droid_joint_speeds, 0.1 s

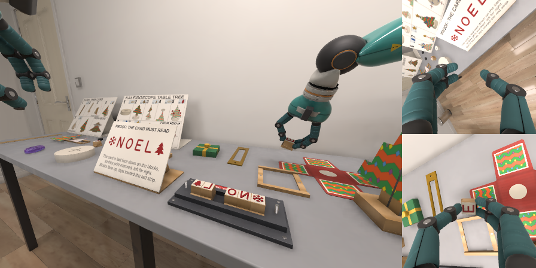R joints 72 96 -54 119 -114 65 13, 533 -387 99, 47 -12 -87, -71 -64 -30, 22, tips 0 -20 145, 12 19 147, -12 19 147. L joints 108 88 -63 134 -101 81 -98, 486 222 231, 54 -3 -84, -83 -13 -54, 40, tips 0 29 146, 12 -28 147, -12 -28 146. Torso joints 404. Base. Camera 189 -20 206, 96 -21 -21, -21 -98 0

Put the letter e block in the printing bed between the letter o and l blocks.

[0.51, -0.28, -0.45, 0.47, -0.30, 0.14, -0.59, 0.95, 0.000, 0.000, 0.000, 0.000, 0.000, 0.000, 0.000, 0.000, 0.000, -0.01, 0.00, 0.00, 0.00, -0.01, -0.01, 0.00, 0.68, 0.000, 0.000, 0.000, 0.000, 0.000, 0.000, 0.000, 0.000, 0.000, 0.003, 0.000, 0.000, 0.00]
